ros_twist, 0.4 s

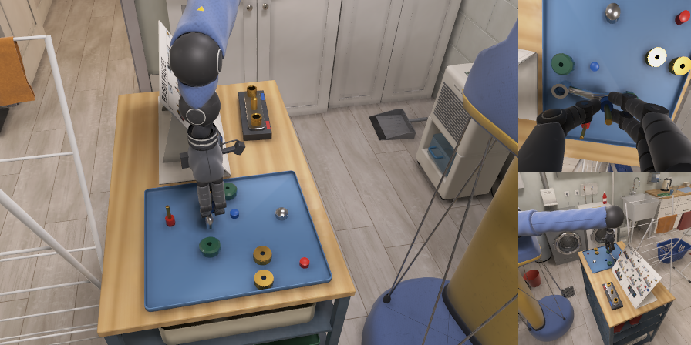R 756 -205 99, 1 0 -100, 6 100 0, 9, tips 0 -17 176, 15 15 178, -15 14 178. Camera 881 475 837, -25 -68 -69, -94 34 0

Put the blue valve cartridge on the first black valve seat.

twist: {linear: {x: -0.189, y: -0.139, z: 0.021}, angular: {x: 0.00, y: -0.01, z: -0.33}}
gripper: {position: 0.000}
thumb: {thumb_x: 0.000, thumb_y: 0.000, thumb_z: 0.000}
index: {index_x: 0.000, index_y: 0.000, index_z: 0.000}
middle: {middle_x: 0.000, middle_y: 0.000, middle_z: 0.000}
